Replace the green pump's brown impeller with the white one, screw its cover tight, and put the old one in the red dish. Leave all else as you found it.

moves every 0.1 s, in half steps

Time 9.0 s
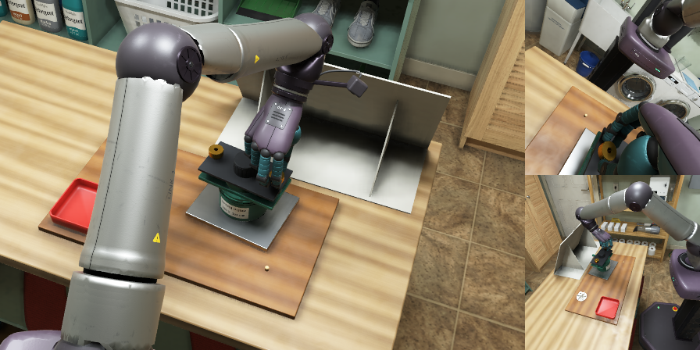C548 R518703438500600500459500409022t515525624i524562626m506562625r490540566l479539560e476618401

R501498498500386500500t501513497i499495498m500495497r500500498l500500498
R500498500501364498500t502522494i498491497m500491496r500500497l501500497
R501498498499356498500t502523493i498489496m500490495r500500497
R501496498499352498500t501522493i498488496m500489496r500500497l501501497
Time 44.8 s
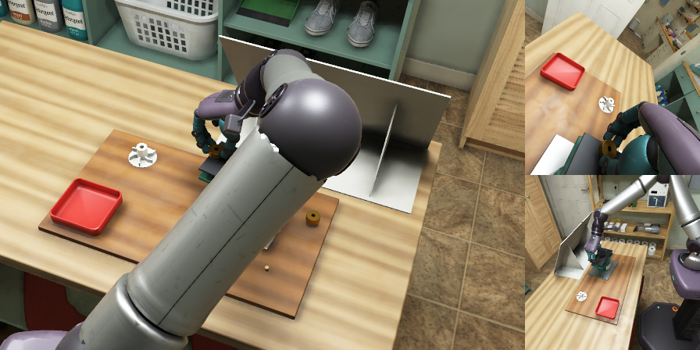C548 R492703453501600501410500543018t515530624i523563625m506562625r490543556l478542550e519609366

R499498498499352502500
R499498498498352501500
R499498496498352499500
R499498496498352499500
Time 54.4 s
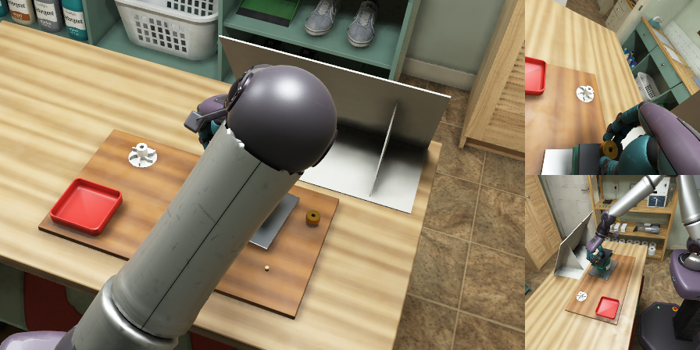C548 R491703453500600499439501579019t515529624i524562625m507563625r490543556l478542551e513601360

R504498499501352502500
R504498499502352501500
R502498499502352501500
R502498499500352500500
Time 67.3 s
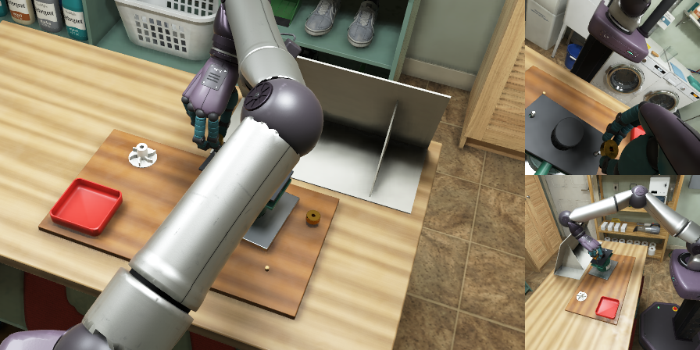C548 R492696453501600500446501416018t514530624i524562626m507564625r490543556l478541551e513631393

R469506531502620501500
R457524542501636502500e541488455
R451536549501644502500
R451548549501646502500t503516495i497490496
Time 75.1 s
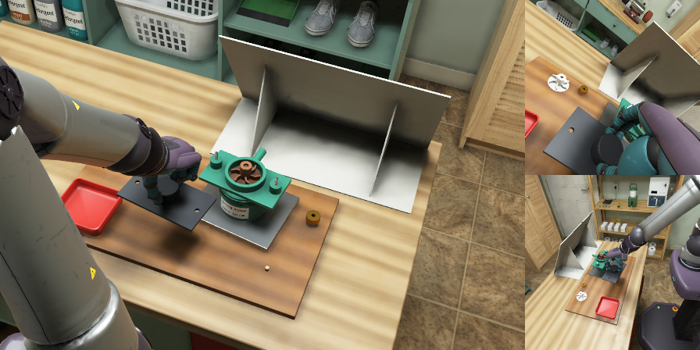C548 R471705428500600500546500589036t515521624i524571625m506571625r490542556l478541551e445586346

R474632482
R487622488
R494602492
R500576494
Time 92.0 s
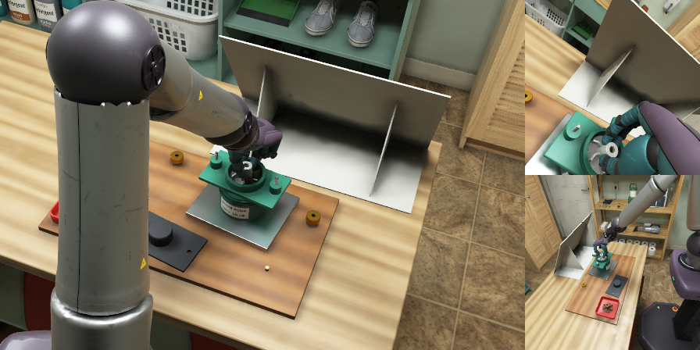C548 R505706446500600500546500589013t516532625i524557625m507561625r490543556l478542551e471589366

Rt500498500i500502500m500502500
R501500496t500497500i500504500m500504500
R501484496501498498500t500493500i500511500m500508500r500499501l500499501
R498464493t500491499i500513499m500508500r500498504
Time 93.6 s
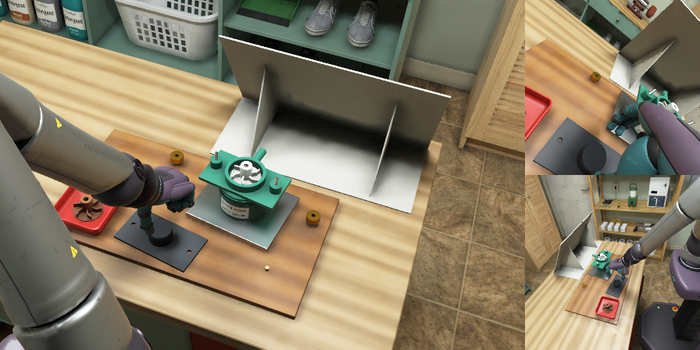C548 R469720427501600500547500589058t515510624i524583625m507583625r490540566l479539560e432594360

hold
hold
hold
R501500498
hold
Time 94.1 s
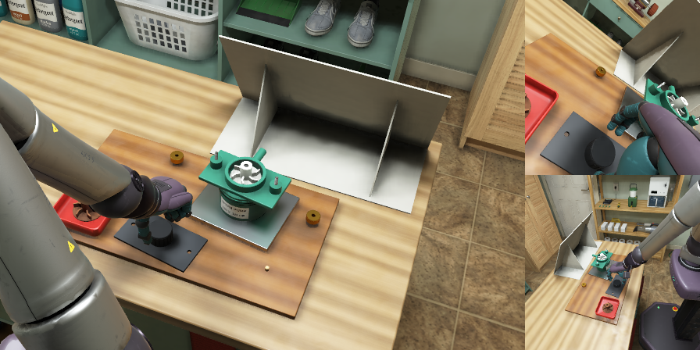C548 R468724426500600500547500588058t515510624i524583625m507583625r490540566l479539560e429597365

R501504498
R499512498
R497520497t500506500i500494500m500495500e483518516
R497524497e480522519
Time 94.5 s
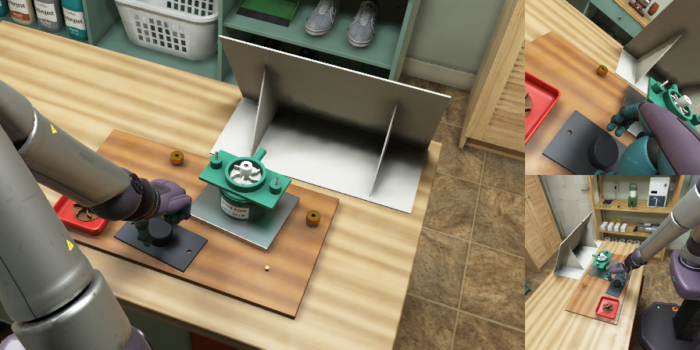C548 R468726426500600500547500588052t515513624i524580625m507581625r490540566l479539560e428598366

R499522498499502502500m500495500e482520520
R501518498t500504500i500495500m500495500e487516517
R501512498t499504500i500495500m500495500e490512514
R501506498500500500500i500495500m500495500e494506507
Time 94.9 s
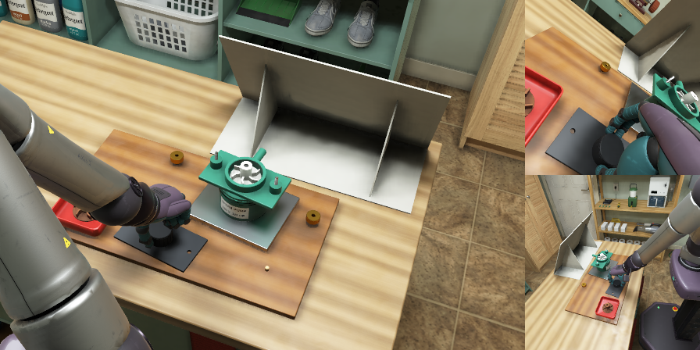C548 R468729426500600500547501588041t515518624i524574625m507575625r490540566l479539560e426601369

R501502496t500504500i500496500m500501500e497502503
Ri500496500
Ri499499500m500497500
Rt501512498i499494499m499491498r500500498l500501498
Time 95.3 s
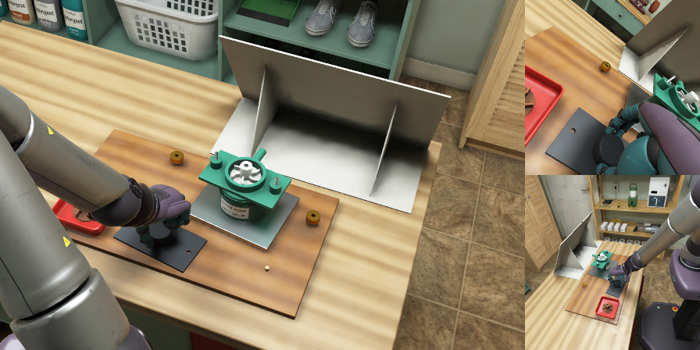C548 R468729426500600500547500588039t515520624i524572625m507574625r490540566l479539560e426601369

Rt501518496i498490498m499489497r500500497l500500497
Rt501518496l501500497
Rt501520495i499489497m500490497r500500497l501500497
R502488499r500500497
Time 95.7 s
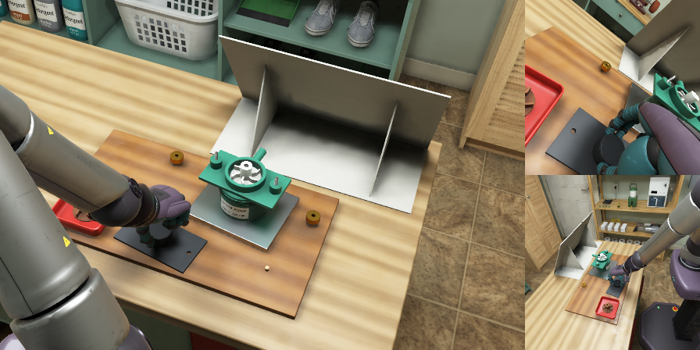C548 R468729426500600500547500588036t515521624i524571625m506573625r491540562l479539556e426601369

R502472499t501520495m500489497r500500497l500500498
R502448499t502521495r500500497l500500498
R502428499t502522495i498489498l500500498
R510402503t502524494i498488498m500488497r500501498l500501498
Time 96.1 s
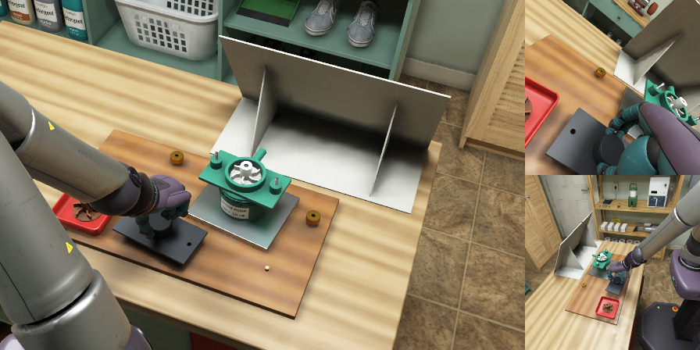C548 R468721426500600500547500588036t515521624i524571625m506573625r491540559l479539553e429597363

R517382507t502526493i498487497m500487496
R530372512t502527492r499501498l500501499
R545370519500498500500r499501499l500501499
R565382528
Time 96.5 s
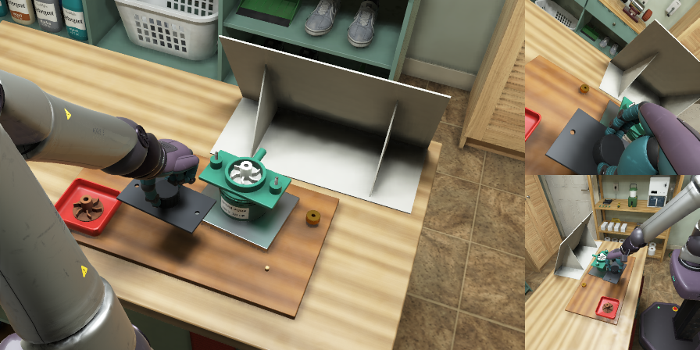C548 R472701429500600500547500588035t514521624i524570625m507573625r490541557l478541552e440587347

R583396537
R599424546r500502499l500501499
R608448553e545498531
R611478556e526508565
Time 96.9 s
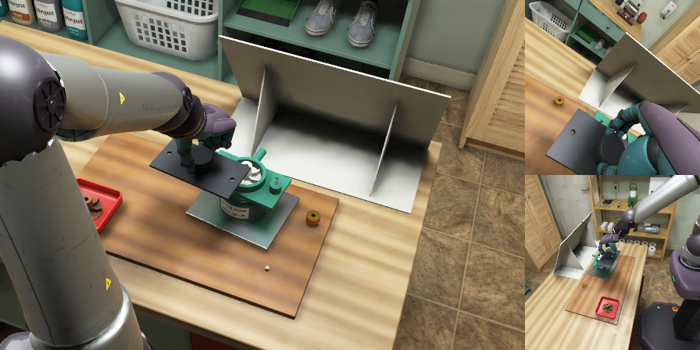C548 R487689436500600500547501589035t514521624i524570625m507573625r490543556l478542551e454583344

R611506556502498499500e522516587
R601530548e535520593
R583546537
R558544524
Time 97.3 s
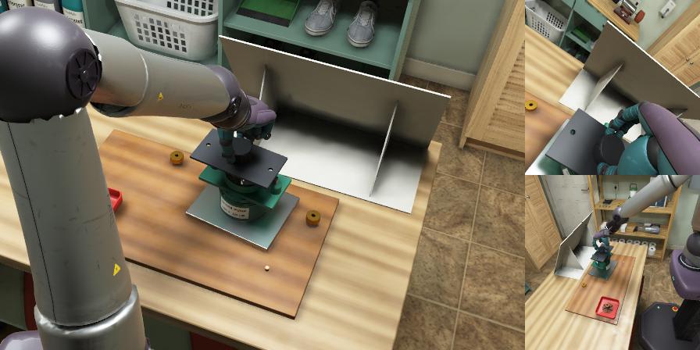C548 R502694444500600500546500589035t514521624i524570625m507573625r490543556l478542551e458586357

R532530511500500500500
hold
hold
hold
hold
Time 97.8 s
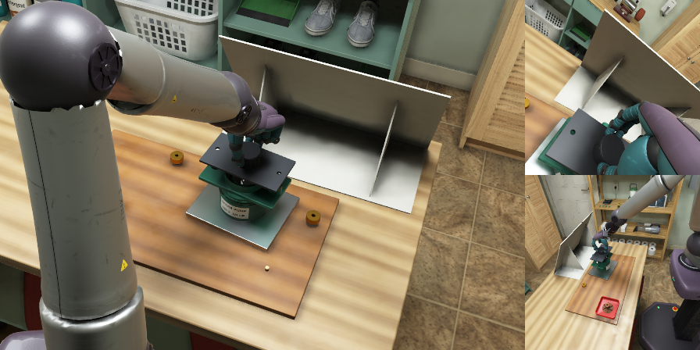C548 R505697446500600500546500589035t514521624i524570625m507573625r490543556l478542551e461587362

R501500498
R498502499
R496504501502502501500
R496506501
R498508499
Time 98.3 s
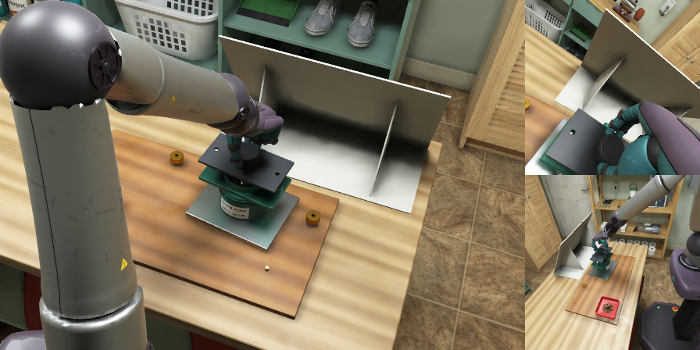C548 R504698446500600500546500589035t514521624i524570625m507573625r490543556l478542551e461587362

R500510500500502500500
R501510498
R501512498
R501512498
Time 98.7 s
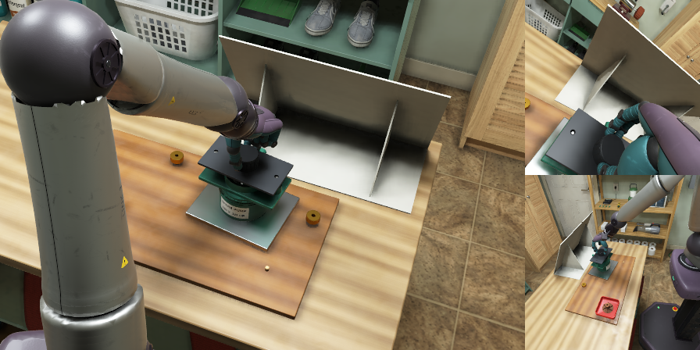C548 R504699446500600500547500588035t514521624i524570625m507573625r490543556l478542551e461588364

R501512496
R501512498
R502510499
R502510499
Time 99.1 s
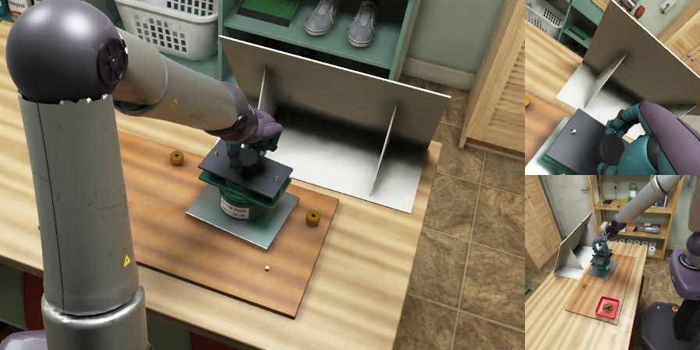C548 R504702446500600500547500588035t514521624i524570625m507573625r490543556l478542551e462589365

R501512498
R501512496
hold
hold
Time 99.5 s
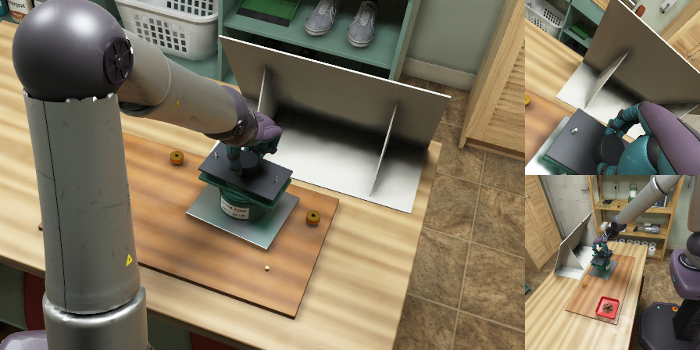C548 R504703446500600500547500588035t514521624i524570625m507573625r490543556l478542551e463589366

hold
hold
R501498498
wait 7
R501502498t502519496i499490498m499490498
R501504498500502500500t501505499i500497499m500497499
Rt500499500i500501500m500501500
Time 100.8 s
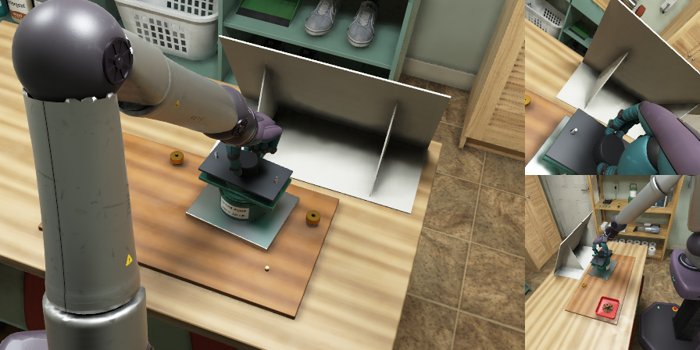C548 R504703446500600500547500588036t514521624i524571625m506573626r490543556l478542551e463589366

R501500498500500500500t500497500i500504500m500503500
R499482496500498500500t500495500i500506500m500505500
R499462498t501492500i500510500m500509500r500500503l500499501
R490438506500494500500t501494500i500507500m500505500r500499504l501498505
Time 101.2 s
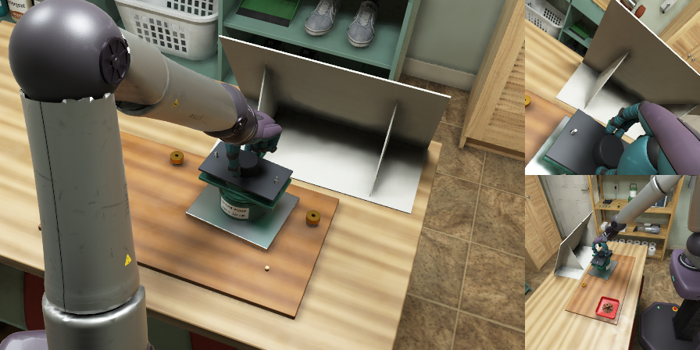C548 R504701446500600500547500588049t514515624i524578625m506579625r490543557l478542551e462589365

R474432520500492500500t501502500i499500500m500499500r500497509l501497509
R449458544500488500500t501511499i499493499m500494499r500498507l501498506
R424494564500486500500t500506500i500496500m500496500r500499505l500500504
R411536575500484500500t500503500m500498500
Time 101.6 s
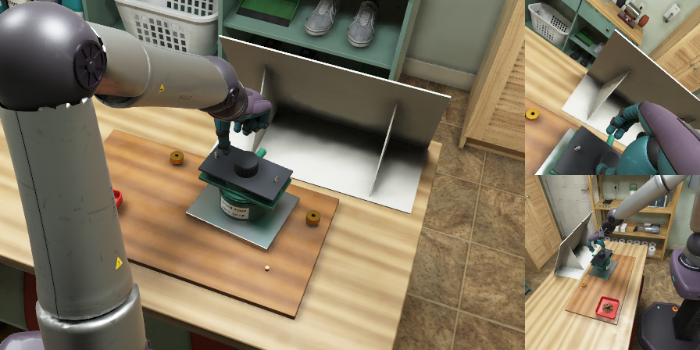C548 R498694452500600500542500591041t516520624i523576625m506577625r490540565l479539559e457588363

R408562578500484500500t500512498i500494500m500494499r500500499l500500499
R411580575500484500500t500503500i500498500m500498500r500500499l501500500
R414590570500484500500t501512498i499493499m500493499r500500498l500500498
R420598565502484501500t500493501i500502500m500501501r500500501l500500501
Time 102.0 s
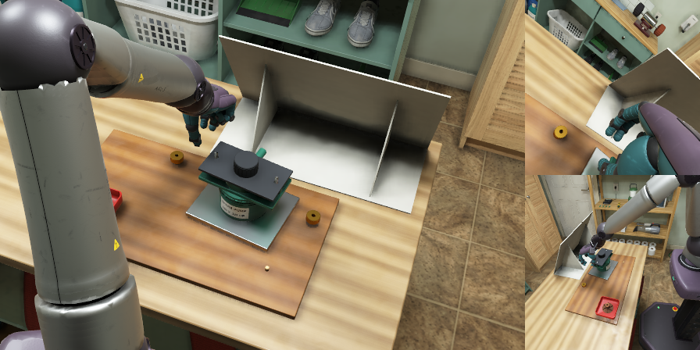C548 R483705464501600499534500594030t516527623i523572625m506572625r490540565l479539559e453595375

R427602561502484501500
R441598548501486502500
R457586536501486502500
R474558520m500501500
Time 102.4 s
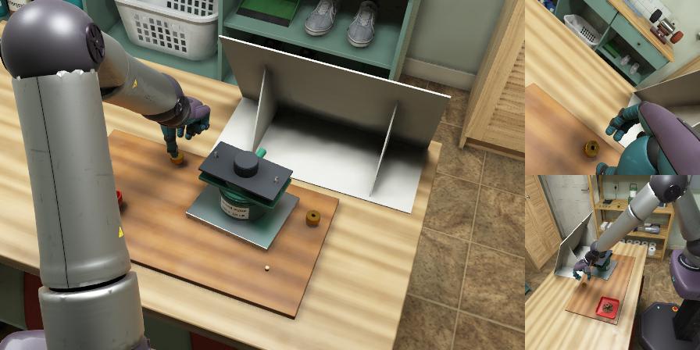C548 R473721473500600499526501597039t515520624i523574625m506574626r490540566l479539560e453604388

R490530508
hold
R501502498
R501500498500500500500
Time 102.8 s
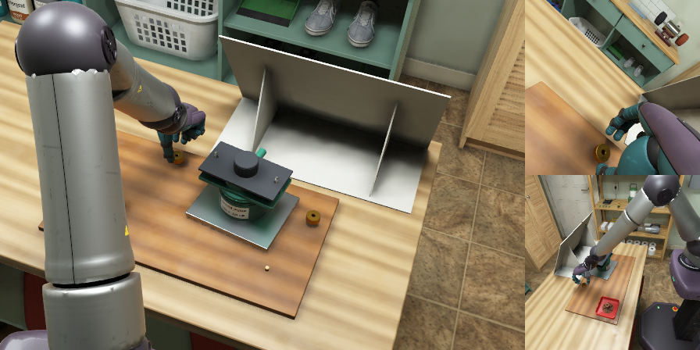C548 R471725474500600500524500597040t515520624i523574625m506574626r490540566l479539560e454606391

hold
hold
hold
R505508497
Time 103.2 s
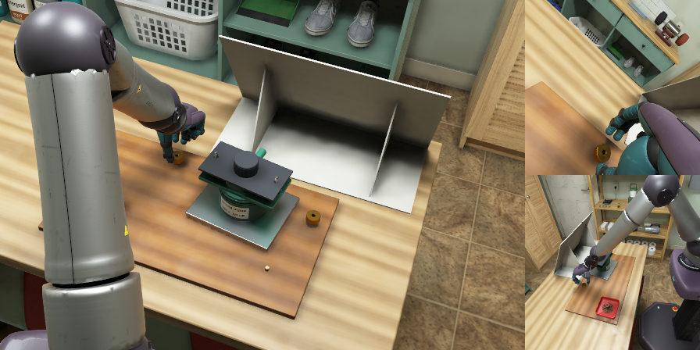C548 R471725474500600500524500597040t515520624i523574625m506575626r490540566l479539560e454606391

R505516497t500505500i500496500m500494500
R505524497
R502522499i500496500m500494500
R502518499t500503500i500496500m500494499
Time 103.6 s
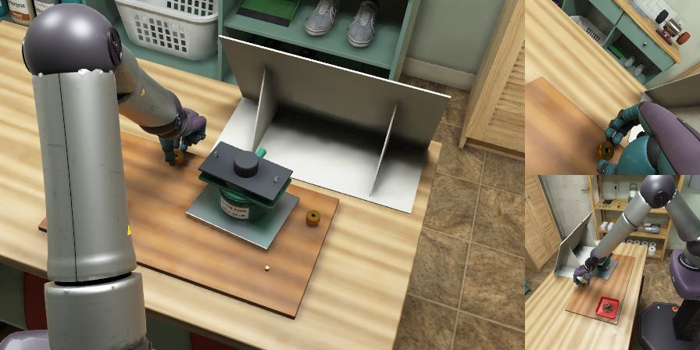C548 R471728475500600500524500597030t515524624i523570625m506568626r490540566l479539560e455608392

R502514499t500503500i500496500m500494500
Rt500503500i500496500m500495500
Rt499504500i500496500m500495500
Rt499504500i500496500m500500499
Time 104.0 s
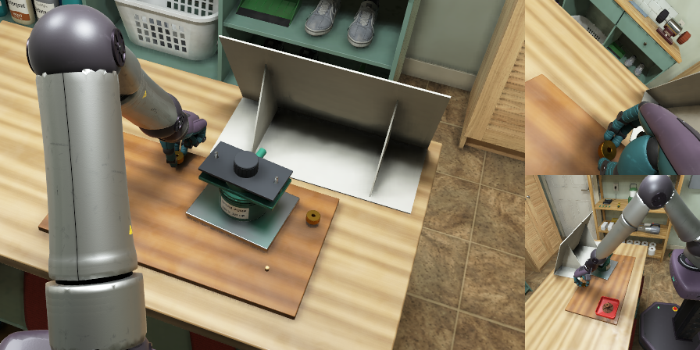C548 R472730475500600500524500597022t515527624i523565625m506563626r490540566l479539560e456609394

R501500496t500499500i500496500
Ri500496500
Rt500505499i500499500m500497500
Rt501512498i499497499m500495499r500500498l500500498
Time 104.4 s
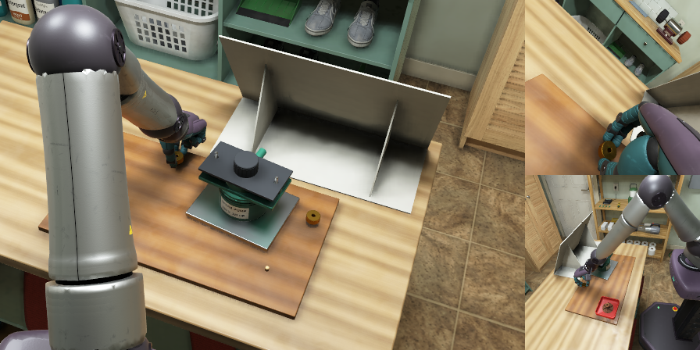C548 R471730474500600500524500597021t515527624i524563626m506563625r490540566l479539560e456609394

Rt501511498r500500497l501500497
R501492498t501511497i499495498m500494498r500500497
R501478498501500498500r500500497l501501497
R501470498501488498500r500500497
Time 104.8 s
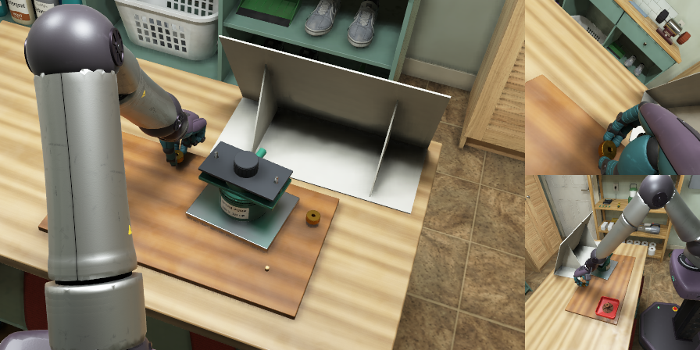C548 R471729475500600500523500597019t515529624i523563625m507563625r490540562l479540556e456608393

R501468496500464500500t501511497r500500497l500500498
R505472495500442500500r500500497l500500498
R510468492499426502500t500512497m499493497l500500498
R511460491502418501500t501513496i499494498r500501497l500501498e691504463
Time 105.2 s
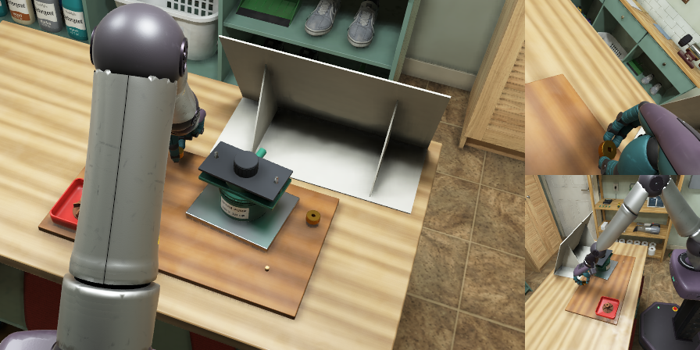C548 R472725473501600499494501600019t515529624i523563625m506563625r490540559l479540553e474605390

R511452489502412501500t501515496i499493498m499492497l500501498e676516457
R515446483501396502500m500492497e668532455
R523438477501378502500r499501499l500501499
R531434469501364502500
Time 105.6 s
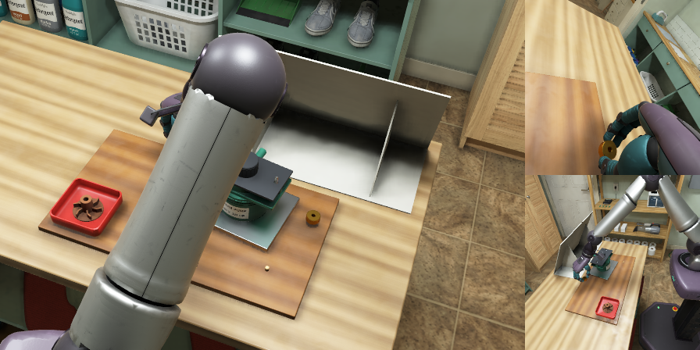C548 R474717471502600499441502580019t515529624i523563625m506562625r490541557l478541551e500609384

R537432464501358502500
R540436461501354504500r500502499
R540442459499354504500
R541446457498354501500
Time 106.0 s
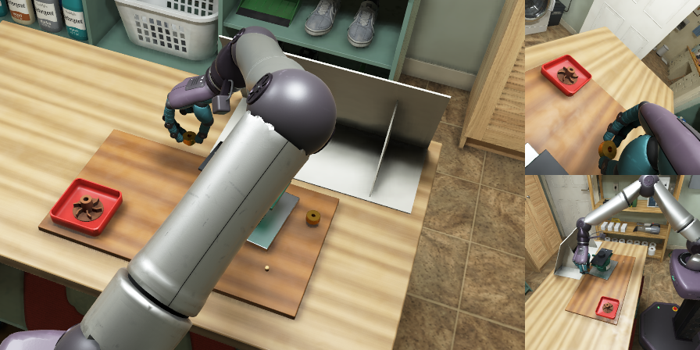C548 R480707465501600501401501515019t515529624i523563625m506562625r490543556l478542551e515619383

R541448455498354501500
R540448453498352501500
R542450452496352501500
R542458452496354499500
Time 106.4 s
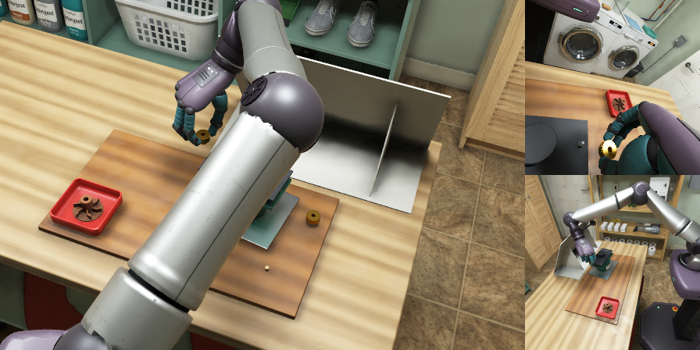C548 R486700459500600502421501439019t515529624i523563625m506562625r490543556l478542551e513627391

R540468453496356499500
R531484461496368499500
R520498472496386499500
R511506484496420499500
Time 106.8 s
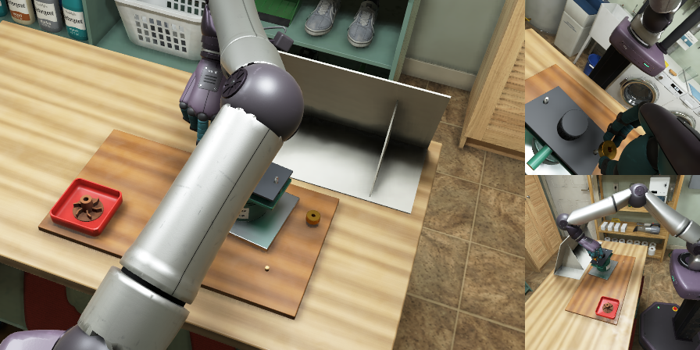C548 R491697453500600501478501402019t515529624i523563625m506562625r490543556l478542551e507627395

hold
hold
hold
Rt500515496m500492496
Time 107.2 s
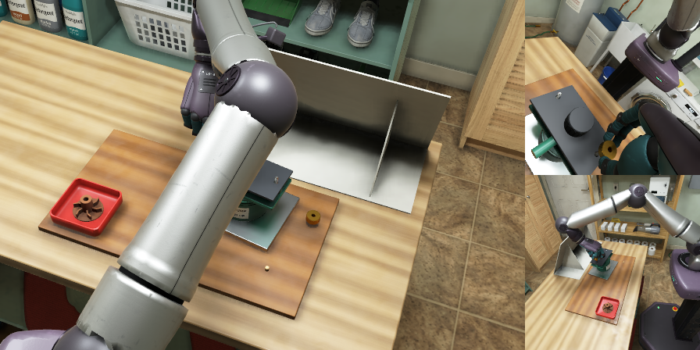C548 R492698453500600500491500400019t515529624i523563625m506562625r490543556l478542551e505627396

hold
hold
R501500496
R503502497500496500500
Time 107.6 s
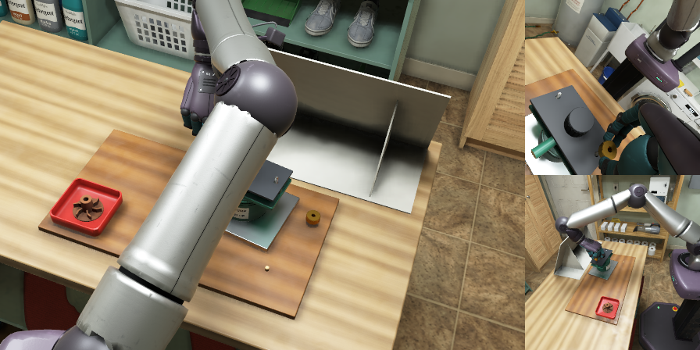C548 R492698453500600500491500400019t515529624i523562625m507562625r490543556l478542551e505627397

R503506497500488500500
R502510499500480500500
R501510498500476500500
R501510498501474498500
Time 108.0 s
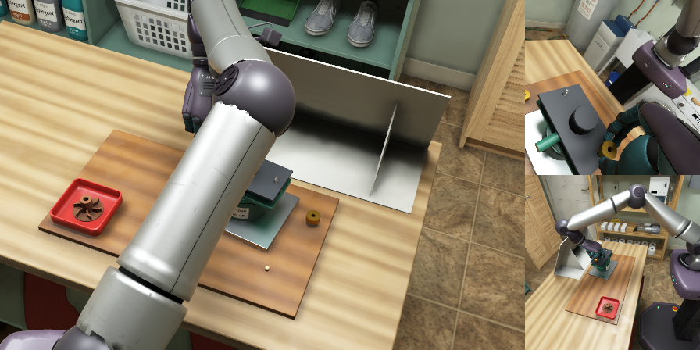C548 R492700453500600500501500400019t515529624i523562625m507562625r490543556l478542551e505627397

R499510498500472500500e503510505
R499512498500472500500e520526503
R499512496500472500500e534542503
R500512494502476499500e535540501
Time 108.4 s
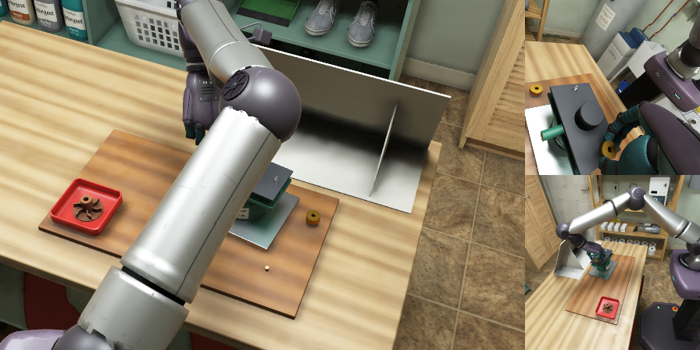C548 R492702452500600500517500401019t515529624i523562625m507562625r490543556l478542551e507630398

Re525528501
Ri500495499m499492497
hold
hold
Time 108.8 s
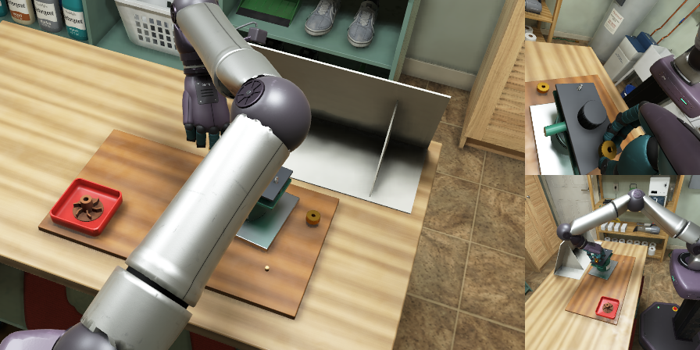C548 R492702452501600501522501402019t515528624i524562625m506562624r490543556l478542551e510633397

hold
R501500498498522501500e495504505
R502500499498548501500
R502500499499586502500
R501502498500616500500
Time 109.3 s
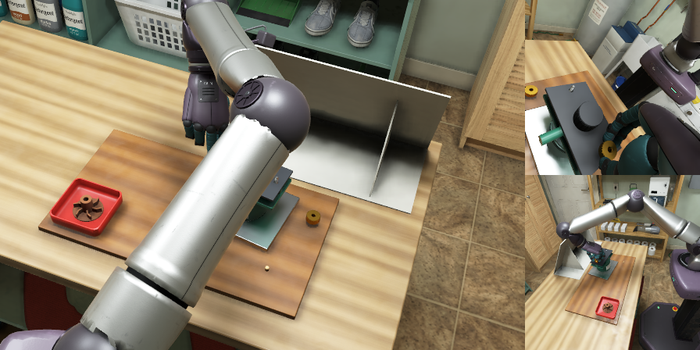C548 R492702452501600500502500400019t514529624i524562625m506562625r490543556l478542551e510634397

R501502498500638500500
R501500498500648500500
R501500498501652502500
R501500498501652502500e572464406
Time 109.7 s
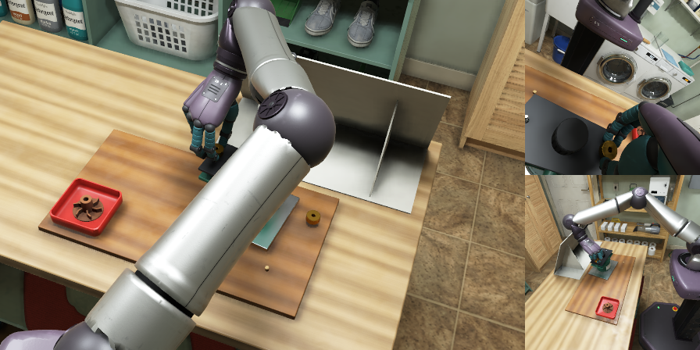C548 R492702452502600500433501426019t514529624i524562625m506562625r490543556l478542551e519632390

R501500498501652502500
R501500498501652502500
R502500499501654502500
R502500499501654502500
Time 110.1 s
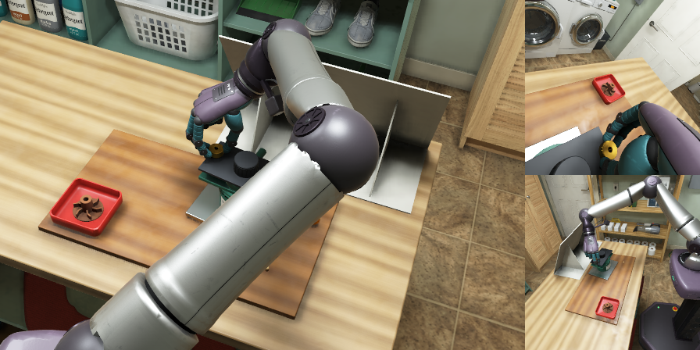C548 R492702453502600500400502499019t514529624i524562625m506562625r490543556l478542551e527623373

R502500499501654502500t503515495i499495498
R502502499502654501500
R501502496502654501500
R501502496502648501500
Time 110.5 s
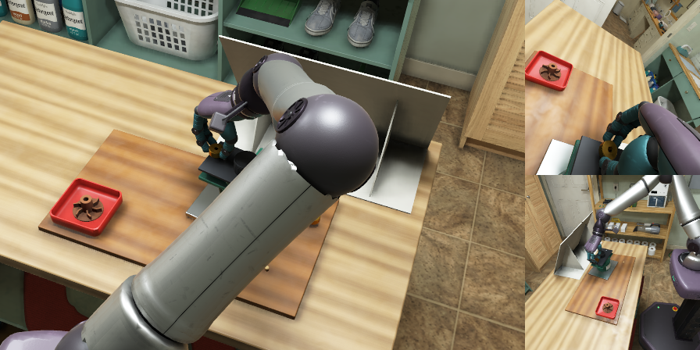C548 R492702453501600499432502573018t515529624i524562625m506562625r490543556l478542551e519606360

R503500497504626501500
R503500497504600499500
R504500495502580499500e375450516
R504500495502570499500
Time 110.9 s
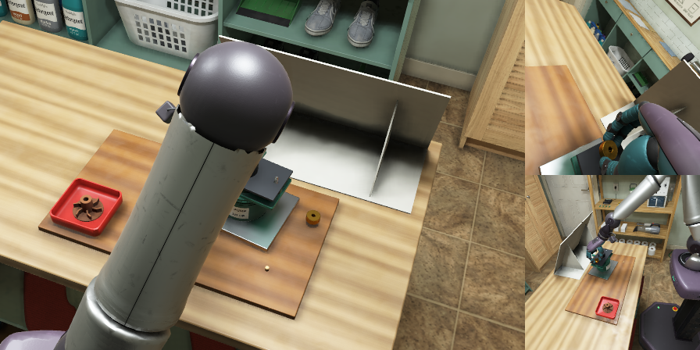C548 R492702453500600499486501599018t514529624i524562625m506562624r490543556l478542551e497593360

R501500496501564498500
R501500496502562501500e370480527
R501500496500558500500
R501500496502558501500
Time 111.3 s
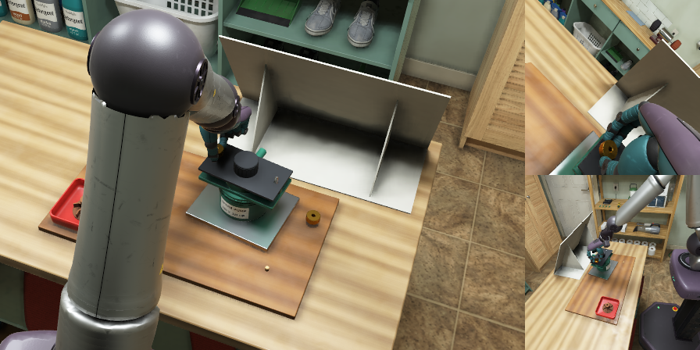C548 R492703453500600500519500598018t515529624i524562625m506562624r490543556l478542551e478589363

R501500496501556498500e377504526
R501500496501556498500
R501500496501566498500e380518527
R501500496500580500500
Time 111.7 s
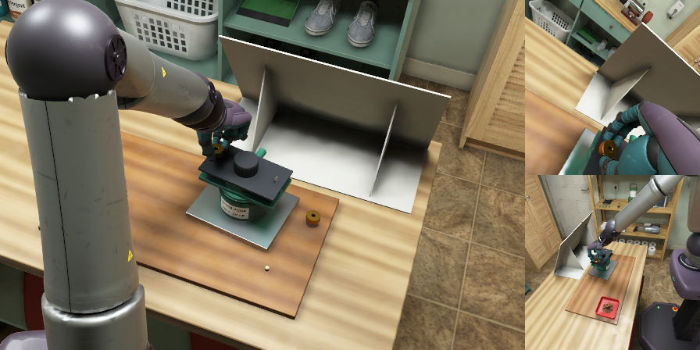C548 R492703453500600500548500588018t515529623i524562625m506563625r490543556l478542551e460590367

R501500496501592498500t503514497
R501500496501610498500e370556541
R501500496501626496500
R501500498502642499500
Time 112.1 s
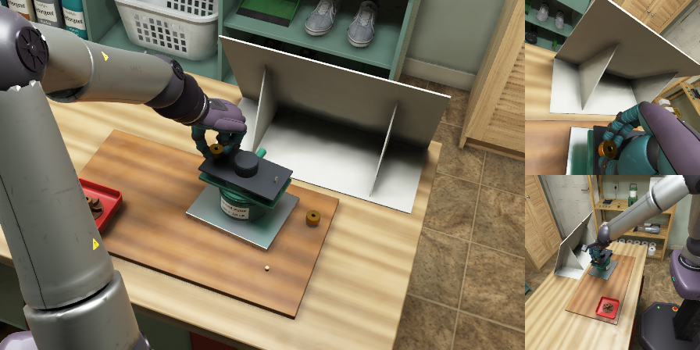C548 R492702453499600499587501549018t516529624i524563625m506562624r490543556l478542551e440597373

R501500498501648498500
R501500498501652498500
R501500498501652498500
R501500498500652500500
